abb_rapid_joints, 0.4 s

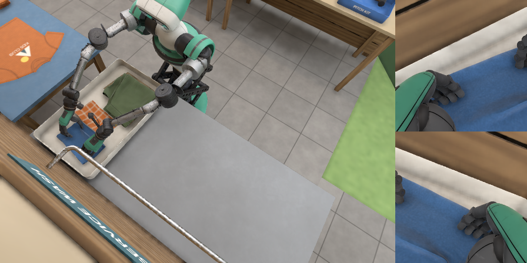R joints 100 14 -119 41 111 -25 28, 769 -91 24, 8 32 -94, 100 3 9, 60, tips 16 8 124, 21 83 126, 4 84 126, -13 84 121, -28 86 110. L joints 98 11 -112 42 93 -30 45, 760 45 24, 6 -32 -95, -100 -2 -6, 64, tips 15 -6 125, 21 -85 125, 4 -86 125, -13 -89 121, -28 -88 109. Torso joints 194. Base. Camera 749 725 1234, -34 -23 -91, -66 75 6
T_ROB_R: MoveAbsJ [100.0,14.4,-118.7,41.2,110.9,-25.3,28.2], vmax, fine, tool0;
T_ROB_R: g_MoveTo 59.9;
T_ROB_R: Set_thumb [16.2,8.4,124.4];
T_ROB_R: Set_index [21.0,83.1,125.5];
T_ROB_R: Set_middle [3.8,83.6,125.5];
T_ROB_R: Set_ring [-12.7,84.3,121.4];
T_ROB_R: Set_little [-27.9,86.4,109.5];
T_ROB_L: MoveAbsJ [98.0,10.8,-111.7,41.8,92.6,-30.4,44.6], vmax, fine, tool0;
T_ROB_L: g_MoveTo 64.0;
T_ROB_L: Set_thumb [15.0,-6.4,124.8];
T_ROB_L: Set_index [20.9,-85.2,125.3];
T_ROB_L: Set_middle [4.0,-85.6,125.3];
T_ROB_L: Set_ring [-12.8,-88.6,121.3];
T_ROB_L: Set_little [-27.7,-88.3,109.2];
Set_torso [194.5];
Set_base [0.0,0.0,0.0];

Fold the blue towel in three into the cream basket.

T_ROB_R: MoveAbsJ [99.8,14.4,-118.7,41.1,110.7,-25.1,28.0], vmax, fine, tool0;
T_ROB_R: g_MoveTo 61.2;
T_ROB_R: Set_thumb [12.0,7.6,124.4];
T_ROB_R: Set_index [21.0,82.8,125.5];
T_ROB_R: Set_middle [3.8,83.9,125.5];
T_ROB_R: Set_ring [-12.7,83.5,121.4];
T_ROB_R: Set_little [-27.8,86.4,109.5];
T_ROB_L: MoveAbsJ [97.8,10.6,-111.4,41.3,93.0,-30.6,43.9], vmax, fine, tool0;
T_ROB_L: g_MoveTo 48.6;
T_ROB_L: Set_thumb [15.2,-17.7,124.6];
T_ROB_L: Set_index [20.9,-79.0,125.2];
T_ROB_L: Set_middle [4.0,-82.6,125.3];
T_ROB_L: Set_ring [-12.8,-79.4,121.8];
T_ROB_L: Set_little [-27.7,-82.3,109.2];
Set_base [0.0,-0.1,0.0];
